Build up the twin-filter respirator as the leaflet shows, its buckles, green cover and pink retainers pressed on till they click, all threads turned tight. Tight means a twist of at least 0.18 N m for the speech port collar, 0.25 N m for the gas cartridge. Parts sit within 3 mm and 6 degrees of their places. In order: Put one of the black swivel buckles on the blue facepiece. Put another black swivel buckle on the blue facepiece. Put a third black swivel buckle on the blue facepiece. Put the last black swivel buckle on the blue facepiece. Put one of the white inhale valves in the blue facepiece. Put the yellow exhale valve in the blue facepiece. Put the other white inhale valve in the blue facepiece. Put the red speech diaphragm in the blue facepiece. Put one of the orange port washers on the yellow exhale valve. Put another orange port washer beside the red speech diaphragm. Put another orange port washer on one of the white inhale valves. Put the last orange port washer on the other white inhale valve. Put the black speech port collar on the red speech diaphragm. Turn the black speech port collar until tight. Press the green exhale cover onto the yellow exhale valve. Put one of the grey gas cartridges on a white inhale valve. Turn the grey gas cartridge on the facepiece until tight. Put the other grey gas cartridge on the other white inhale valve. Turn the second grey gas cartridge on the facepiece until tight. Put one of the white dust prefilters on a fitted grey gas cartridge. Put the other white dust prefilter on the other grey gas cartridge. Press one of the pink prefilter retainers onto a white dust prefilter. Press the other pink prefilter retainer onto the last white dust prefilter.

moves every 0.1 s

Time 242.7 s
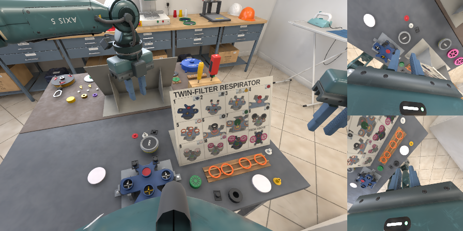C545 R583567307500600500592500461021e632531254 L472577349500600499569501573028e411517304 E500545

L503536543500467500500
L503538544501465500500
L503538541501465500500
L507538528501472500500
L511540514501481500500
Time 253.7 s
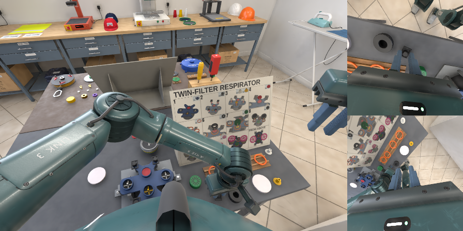C545 R583567307500600500592500461021e632531254 L538642296501600500403500477020e469557308 E500545

L500511500
L500506500
L500503500
hold
L500503500500500500489
hold
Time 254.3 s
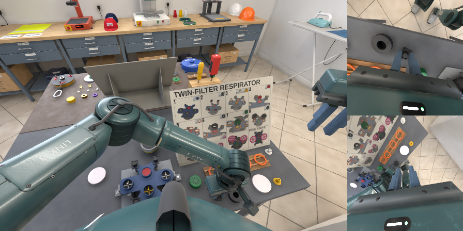C545 R583567307500600500592500461021e632531254 L538643296500600500403500477015e469560307 E500545

hold
hold
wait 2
L500495500
L497486500500499500500
L487476499500497500500
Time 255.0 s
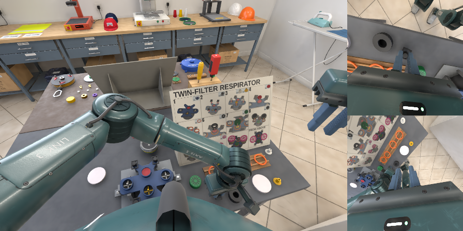C545 R583567307500600500592500461021e632531254 L537640296501600500403501476014e468558308 E500545

L473471497500496500500
L458471495500494500500
L448475494500493501500
L444478493499493501500
L442478493499493500500
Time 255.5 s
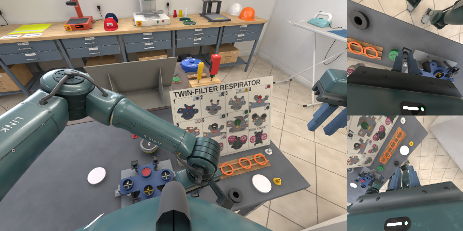C545 R583567307500600500592500461021e632531254 L512626293501600500406501465014e447548314 E500545

L444481493500493500500e447481500
L448485493500493501500e453483496
L459496495500494501500e462490495
L471508497499496501500
L486514498499498501500
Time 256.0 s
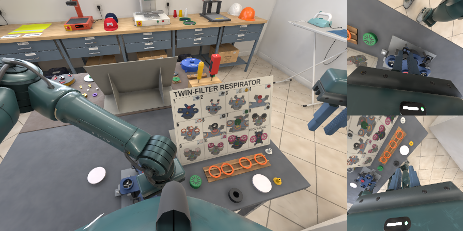C545 R583567307500600500592500461021e632531254 L491623290500600500410500456014e425541313 E500545

L496512499
L500508500
hold
hold
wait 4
L499501501
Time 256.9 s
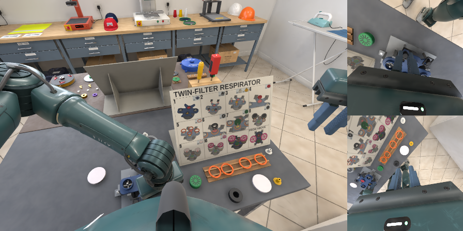C545 R583567307500600500592500461021e632531254 L491625290500600500410500456014e424543312 E500545

L499503501
L499505501
L500505501
L500504501
L499504501
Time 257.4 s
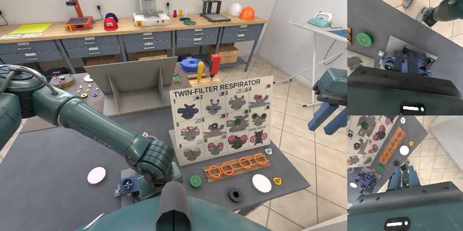C545 R583567307500600500592500461021e632531254 L491627291500600500410500456014e424545312 E500545

L498505500
L498507500
L498510500
L499510500
L500513500
